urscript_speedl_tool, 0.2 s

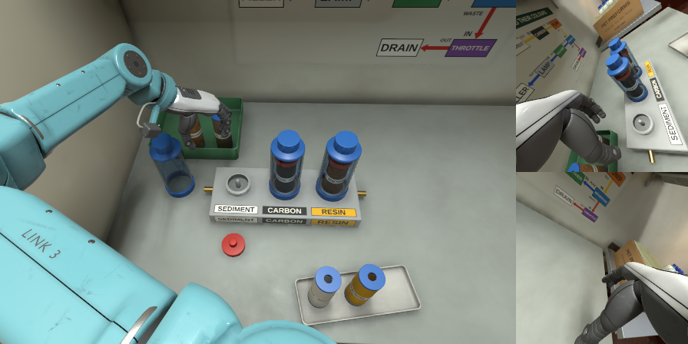R 513 413 138, 0 100 0, 53 0 85, 96, tips 15 -12 123, 21 106 124, 4 106 125. L -118 483 433, 0 100 0, -86 0 -52, 57, tips 15 -10 124, 21 -83 125, 4 -83 125. Base. Camera 671, -2 82 58, 100 2 0

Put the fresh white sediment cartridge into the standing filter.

speedl(in_tool([0.000, 0.000, 0.000, 0.00, 0.00, 0.00]), a=5) # right
rq_move(0) # right
set_thumb([0.000, 0.000, 0.000]) # right
set_index([0.000, 0.000, 0.000]) # right
set_middle([0.000, 0.000, 0.000]) # right
speedl(in_tool([0.157, -0.002, -0.001, -0.01, 0.00, 0.70]), a=5) # left
rq_move(90) # left
set_thumb([0.002, 0.011, 0.000]) # left
set_index([0.000, -0.014, 0.000]) # left
set_middle([0.000, -0.014, 0.000]) # left
set_base([0.000, 0.000, 0.00])
